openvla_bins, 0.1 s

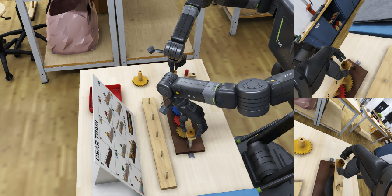R 124 -129 1518, 3 71 70, 23 -69 69, 38, tips 15 20 124, 23 73 125, 6 74 125, -10 40 66, -22 39 60. L 172 128 1255, 1 71 70, -92 -26 28, 37, tips 15 -21 124, 24 -73 125, 6 -73 125, -10 -40 66, -22 -39 60. Base. Camera 1084, -2 -72 -70

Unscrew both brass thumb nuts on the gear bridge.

128 128 129 128 128 128 100 128 128 128 128 128 128 128 128 128 128 128 128 128 128 128 128 128 128 128 128 128 100 128 128 128 128 128 128 128 128 128 128 128 128 128 128 128 128 128 128
